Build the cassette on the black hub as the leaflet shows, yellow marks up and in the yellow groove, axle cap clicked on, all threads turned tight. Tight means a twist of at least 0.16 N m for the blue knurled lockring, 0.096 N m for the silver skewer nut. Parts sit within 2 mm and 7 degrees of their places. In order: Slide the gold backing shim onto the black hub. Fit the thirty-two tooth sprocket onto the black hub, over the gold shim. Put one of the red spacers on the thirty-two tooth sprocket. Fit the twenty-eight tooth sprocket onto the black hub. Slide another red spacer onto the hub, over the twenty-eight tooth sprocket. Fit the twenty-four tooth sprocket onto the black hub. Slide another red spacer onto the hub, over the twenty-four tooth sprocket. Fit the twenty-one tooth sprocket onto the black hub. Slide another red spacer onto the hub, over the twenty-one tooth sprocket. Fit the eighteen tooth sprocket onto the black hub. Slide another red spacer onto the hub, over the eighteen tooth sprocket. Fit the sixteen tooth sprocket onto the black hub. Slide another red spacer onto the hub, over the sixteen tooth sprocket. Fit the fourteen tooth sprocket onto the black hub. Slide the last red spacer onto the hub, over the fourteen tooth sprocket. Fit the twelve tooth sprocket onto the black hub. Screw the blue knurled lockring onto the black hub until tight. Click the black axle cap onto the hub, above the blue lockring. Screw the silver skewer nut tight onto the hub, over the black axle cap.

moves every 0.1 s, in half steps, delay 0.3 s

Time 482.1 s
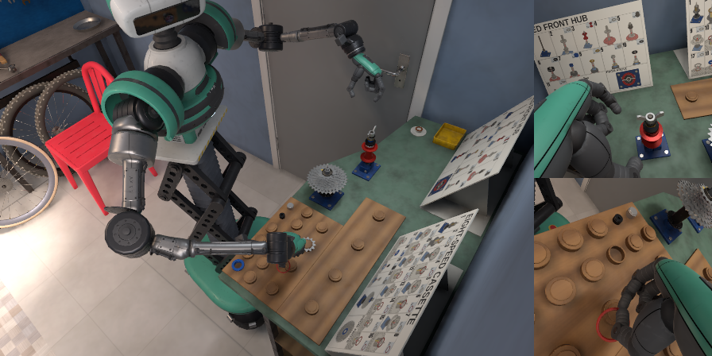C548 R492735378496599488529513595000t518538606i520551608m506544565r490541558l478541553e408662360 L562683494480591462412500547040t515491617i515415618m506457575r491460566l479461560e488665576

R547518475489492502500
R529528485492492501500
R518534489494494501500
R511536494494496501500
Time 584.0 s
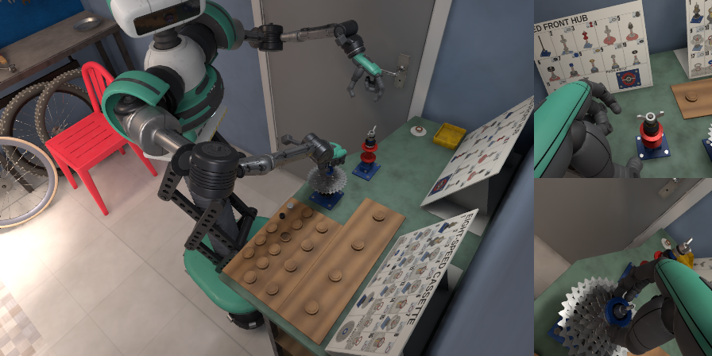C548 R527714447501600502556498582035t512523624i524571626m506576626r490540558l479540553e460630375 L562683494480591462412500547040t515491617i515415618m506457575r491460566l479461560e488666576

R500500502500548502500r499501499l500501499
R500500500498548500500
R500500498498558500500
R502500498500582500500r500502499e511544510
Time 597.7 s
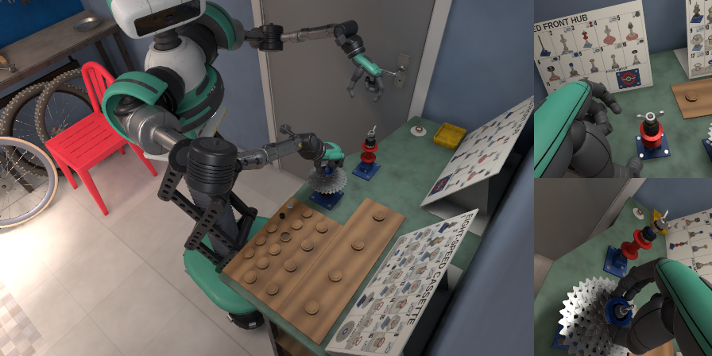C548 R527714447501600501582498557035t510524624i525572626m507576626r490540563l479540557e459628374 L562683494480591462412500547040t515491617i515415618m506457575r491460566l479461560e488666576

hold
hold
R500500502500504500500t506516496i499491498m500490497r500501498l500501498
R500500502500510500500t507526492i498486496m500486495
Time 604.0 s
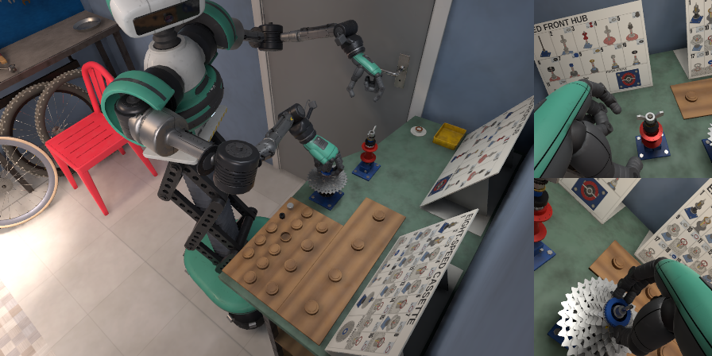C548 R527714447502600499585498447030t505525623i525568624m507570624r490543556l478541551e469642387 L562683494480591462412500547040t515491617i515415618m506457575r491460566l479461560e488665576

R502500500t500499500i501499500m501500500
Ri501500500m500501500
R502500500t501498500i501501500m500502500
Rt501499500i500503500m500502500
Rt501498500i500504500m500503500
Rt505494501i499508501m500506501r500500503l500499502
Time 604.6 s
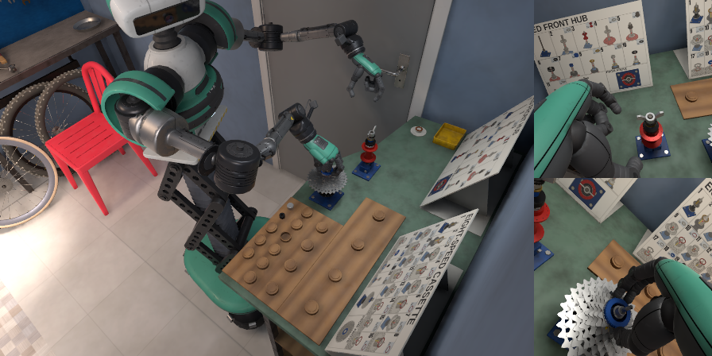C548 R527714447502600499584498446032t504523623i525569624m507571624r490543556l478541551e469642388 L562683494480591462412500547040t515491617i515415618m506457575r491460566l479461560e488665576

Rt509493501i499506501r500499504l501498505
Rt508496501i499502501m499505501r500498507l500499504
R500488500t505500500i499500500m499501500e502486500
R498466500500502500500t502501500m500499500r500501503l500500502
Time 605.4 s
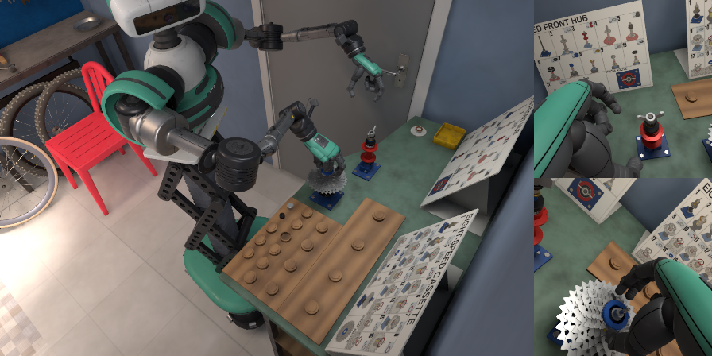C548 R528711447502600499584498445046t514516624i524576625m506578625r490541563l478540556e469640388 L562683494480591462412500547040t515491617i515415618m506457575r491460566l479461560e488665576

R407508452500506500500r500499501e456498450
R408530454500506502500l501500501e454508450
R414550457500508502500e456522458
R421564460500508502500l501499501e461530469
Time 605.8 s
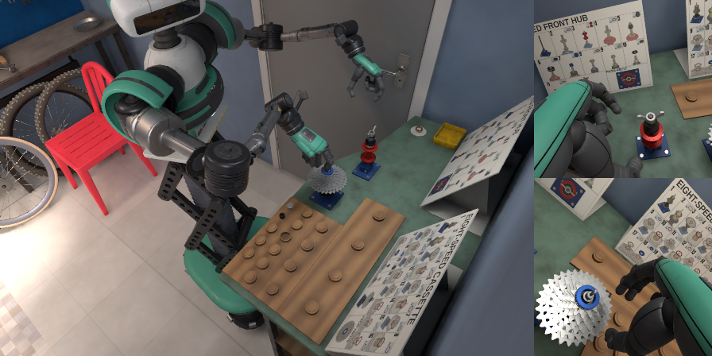C548 R516702441503600499581497441044t514517624i524576625m506577625r490541565l478540558e464636379 L562683494480591462412500547040t515491617i515415618m506457575r491460566l479461560e488665576

R431574466500506502500e466534476
R440580472500506500500e472538485
R451586478500508500500e483542495
R466586484e491542505
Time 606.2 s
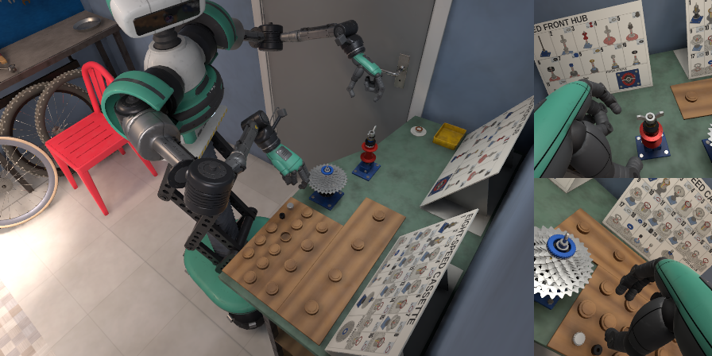C548 R498711432502600499578497438044t514517624i524576625m506577625r490540566l479540559e455640371 L562683494480591462412500547040t515491617i515415618m506457575r491460566l479461560e488665576

R481574491500504500500e498536510
R490556496
R496536499500502500500
R498516500
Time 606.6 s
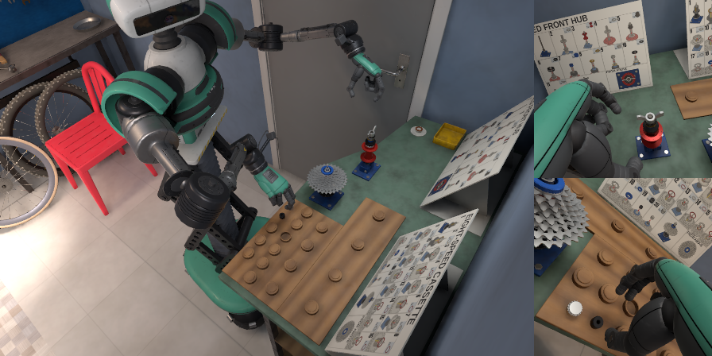C548 R488729428502600498575497434044t514517624i524576625m506577625r490540566l479539560e450648369 L562683494480591462412500547040t515491617i515415618m506457575r491460566l479461560e488665576

hold
hold
hold
R504512501
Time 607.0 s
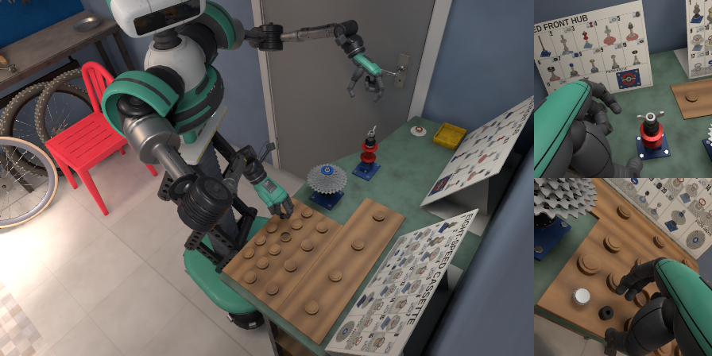C548 R486737427502600498574497433044t514517624i524576625m506577625r490540566l479539560e451652371 L562683494480591462412500547040t515491617i515415618m506457575r491460566l479461560e488665576

R508526501
R508530503
R506524503
R504518501
R500514500
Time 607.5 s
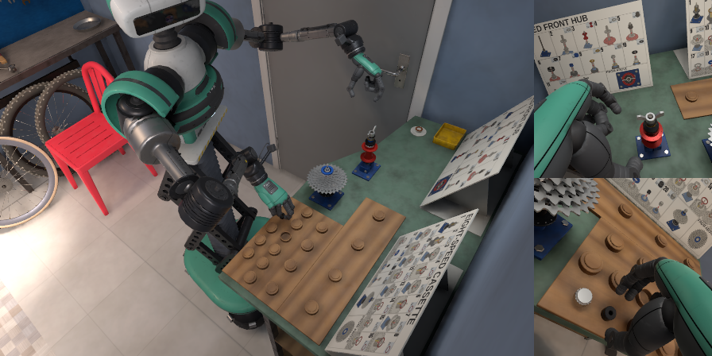C548 R487739427502600498574497433044t514517624i524576625m506577625r490540566l479539560e451654372 L562683494480591462412500547040t515491617i515415618m506457575r491460566l479461560e488665576

hold
hold
hold
R500500502t501505500i500495500m500495500
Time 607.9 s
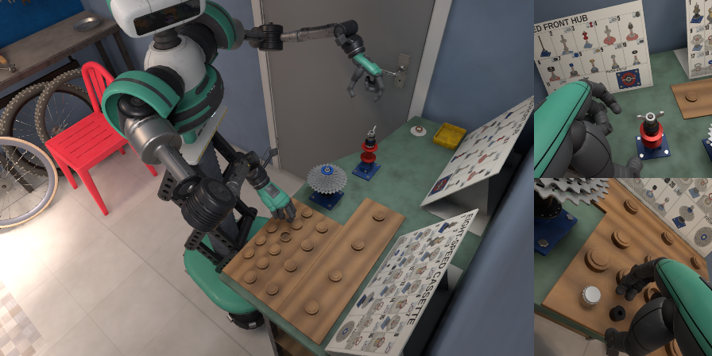C548 R488744427502600498574497433044t514517624i524576625m506577625r490540566l479539560e451656373 L562683494480591462412500547040t515491617i515415618m506457575r491460566l479461560e488665576

Rt501510500i500489500m500489500
R500500502t500511500i500489500m500488500
Rt500510500i500489500m500488500
Rt500509500i500495500m500495500
Rt500502500i500495500m500495500
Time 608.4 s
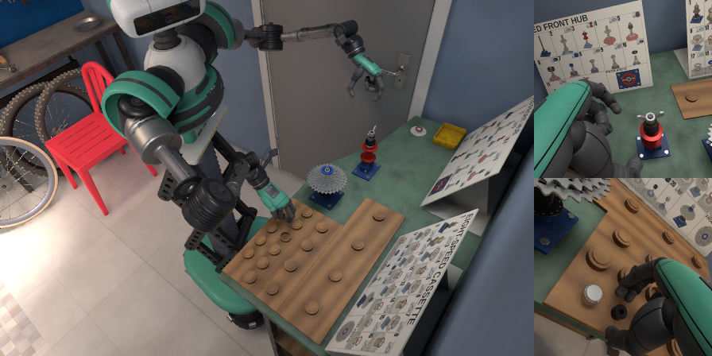C548 R488744428502600498574497433035t515521624i524572625m506572625r490540566l479539560e452656373 L562683494480591462412500547040t515491617i515415618m506457575r491460566l479461560e488665576

Rt500497500i500499500m500499500
Rt500502499i500498499m500496498r500500499l500500499
R500498500t501509497i499496498m500495497r500500497l500500497
R500492500t501513496i499495498m500494497l501500497e506490501
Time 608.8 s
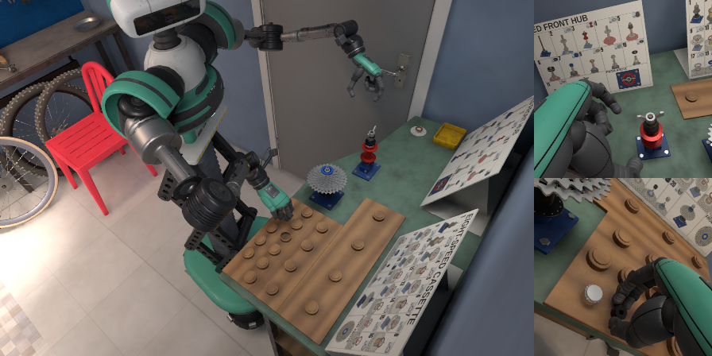C548 R488744428502600498574497433016t515531624i524562625m506562626r490540566l479539560e452656373 L562683494480591462412500547040t515491617i515415618m506457575r491460566l479461560e488665576

R500488500t501511497r500500497
R500486500m499493497r500500497l501501497
R498488500t500508498i500498500m499494498
R500490500t499505499i500499500m500495499r500500497
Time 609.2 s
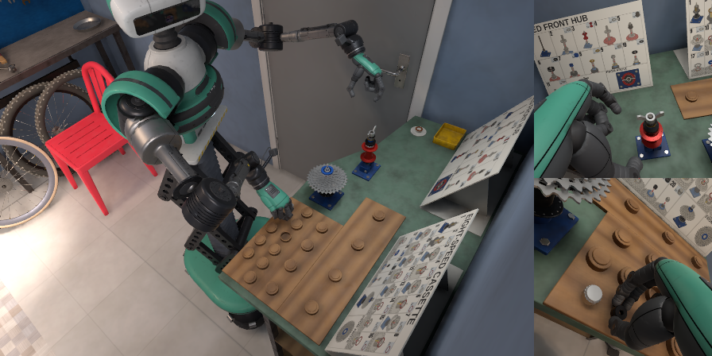C548 R488744428502600498574497433013t516532623i523558624m506561625r490540564l479539557e452656373 L562683494480591462412500547040t515491617i515415618m506457575r491460566l479461560e488665576

Rr500501497l500500498
R500498500t499506498i499497499m500494498l500500498
Rr500501498l500500498
R500498500
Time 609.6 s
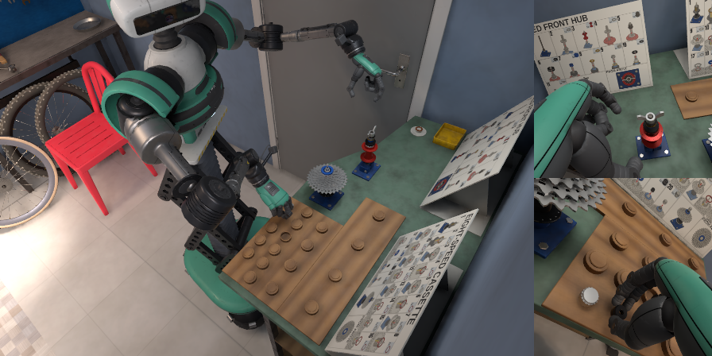C548 R488741428502600498574497433012t516532623i523559624m506561625r490540561l479540554e452654373 L562683494480591462412500547040t515491617i515415618m506457575r491460566l479461560e488665576

R500492500t499507499i500498500r500501498l500501499
R500482500
R500466500
R500450500t499509498i500497499m500494498r499501499l500501499
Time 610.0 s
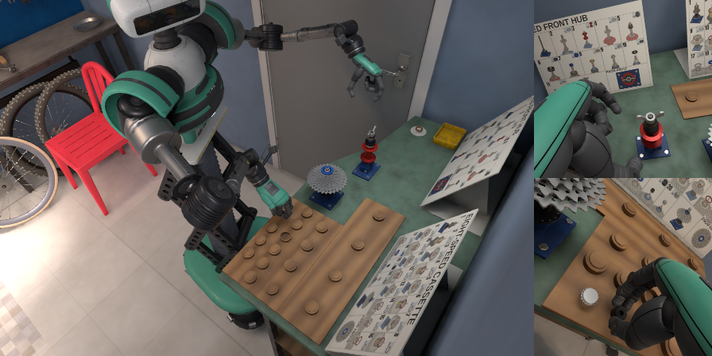C548 R488741428502600498574497433012t516531623i523558624m506560625r490541558l479540552e452654373 L562683494480591462412500547040t515491617i515415618m506457575r491460566l479461560e488665576

R502428502e498466488
R511410506e502456488
R526404513t500511497i499497499m500492497r500501500e511456498
R543406519t500512496i499496499m500491496e521460510
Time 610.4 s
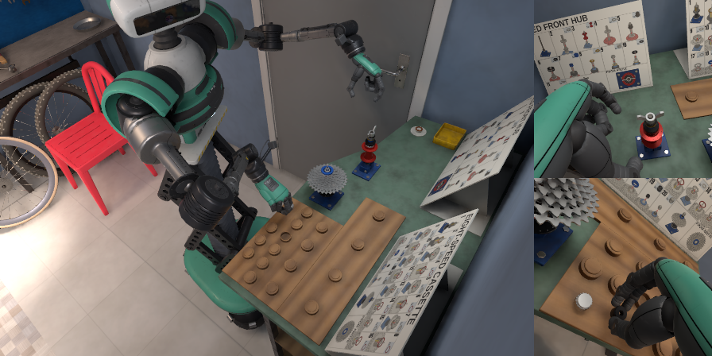C548 R488735428502600498574497433012t515531624i523557625m506560625r490542556l478541551e451651371 L562683494480591462412500547040t515491617i515415618m506457575r491460566l479461560e488665576

R556414528e531464519
R565420533498502500500t500508498i500499500m499493497e540464527
R575432537
R582444540t500507498
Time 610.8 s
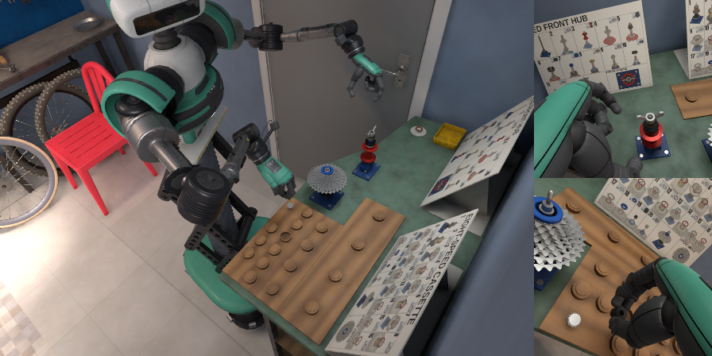C548 R493716430503600498574497433012t515532624i523557624m507560626r490543556l478542551e453643370 L562683494480591462412500547040t515491617i515415618m506457575r491460566l479461560e488665576

R588464545
R592482546
R582498542e541498556
R565508533t500510497i499498499
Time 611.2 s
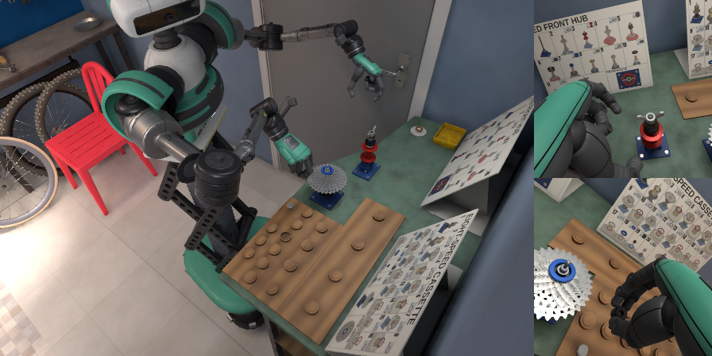C548 R508702437502600498574497432012t515532624i523557625m506560626r490543556l478542551e462637377 L562683494480591462412500547040t515491617i515415618m506457575r491460566l479461560e488665576

R541520521t500511497i499497499m500492497
R521528510t500512497
R506522501t500513496i500496498m500491496
Rt500508498i500498499m500493497
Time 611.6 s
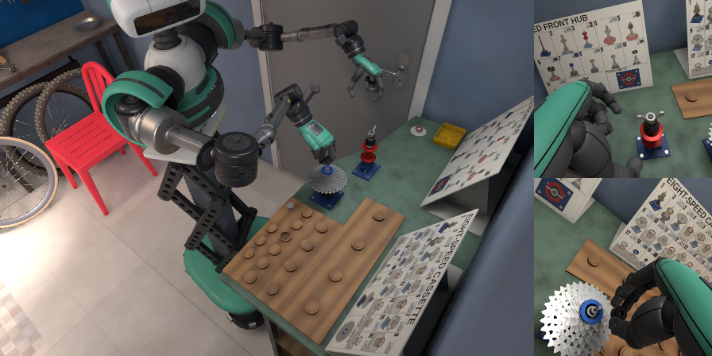C548 R523700445502600498574497432012t515531624i523557625m506560625r490543556l478542551e470636388 L562683494480591462412500547040t515491617i515415618m506457575r491460566l479461560e488665576

hold
hold
R502500502498500502500
R501500504495500503500
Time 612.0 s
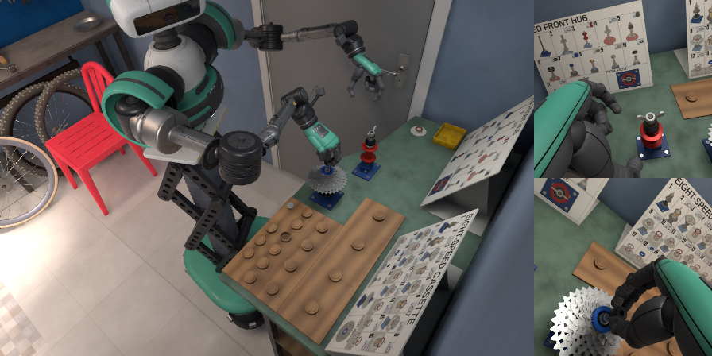C548 R527704447502600498574497433011t515532624i523556624m506560626r490543556l478542551e471639390 L562683494480591462412500547040t515491617i515415618m506457575r491460566l479461560e488665576

R501500504
R499502504498500500500
R500506500498500500500
R500508500
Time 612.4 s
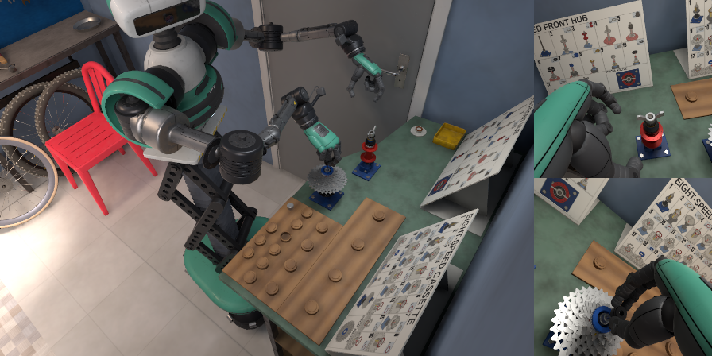C548 R528704447502600497574497433012t515532624i523556624m507560626r490543556l478542551e472639391 L562683494480591462412500547040t515491617i515415618m506457575r491460566l479461560e488665576

R500508500t500508498i500499500
R500508500
R500506500
R498504500t500507498
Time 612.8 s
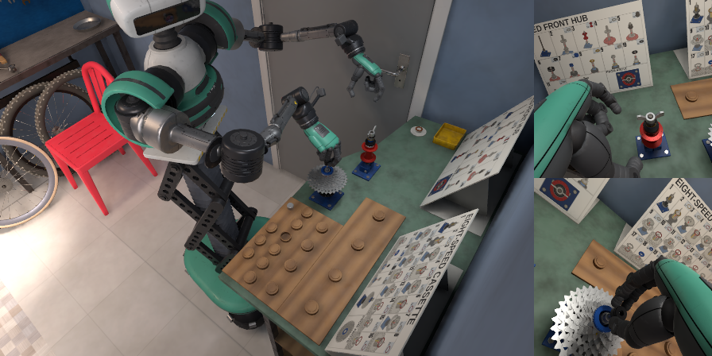C548 R528705448501600495574496433012t515532624i523556624m507560626r490543556l478542551e472639393 L562683494480591462412500547040t515491617i515415618m506457575r491460566l479461560e488665576

R498502500
hold
R500502498
R502502500
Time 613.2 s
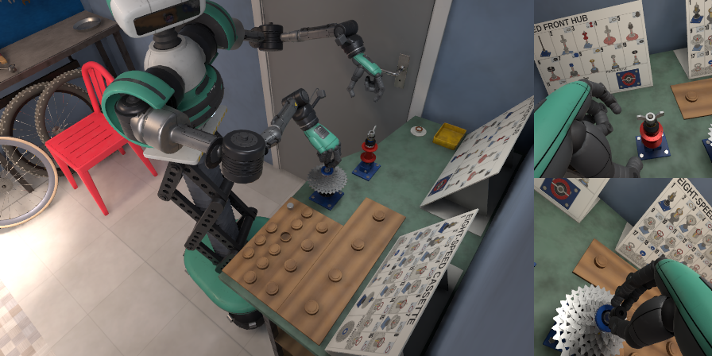C548 R528706448501600495574496433012t515532624i524557625m507560626r490543556l478542551e472640393 L562683494480591462412500547040t515491617i515415618m506457575r491460566l479461560e488665576

hold
R498500502
hold
R498502500
